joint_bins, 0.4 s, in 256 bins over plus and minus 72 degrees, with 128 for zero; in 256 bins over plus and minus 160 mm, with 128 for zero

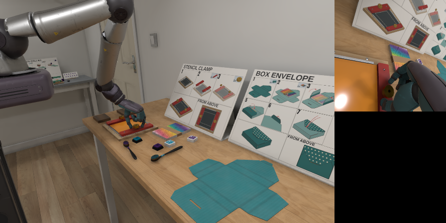R joints 24 78 39 117 42 -66 -35, 463 37 39, 0 0 -100, 87 -49 0, 22, tips 15 21 124, 15 72 125, 6 43 74, -10 40 66, -22 39 60. Torso joints 829. Base. Camera 68 -863 419, 50 80 -32, 83 -55 -8

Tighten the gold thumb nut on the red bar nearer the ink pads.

147 121 118 124 58 188 100 59 128 128 128 128 128 128 128 128 128 128 128 128 128 128 128 128 128 128 128
